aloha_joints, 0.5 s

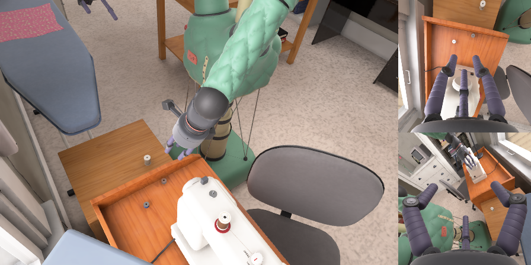R joints 14 20 19 97 55 74 45, 497 -82 1205, -1 96 -27, 100 1 0, 102. L joints 30 25 17 91 5 38 92, 517 378 993, 17 -30 -94, -79 -60 5, 35. Torso joints 328. Camera 771 784 1629, -41 -51 -76, -82 56 7
[0.530, 0.430, 0.297, 1.584, 0.092, 0.662, 1.601, 0.35, 0.243, 0.349, 0.328, 1.688, 0.956, 1.300, 0.784, 1.00, 0.328]

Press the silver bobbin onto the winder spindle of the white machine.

[0.451, 0.699, 0.368, 1.447, -0.187, 0.573, 1.806, 0.35, 0.243, 0.347, 0.328, 1.689, 0.956, 1.300, 0.783, 1.00, 0.328]
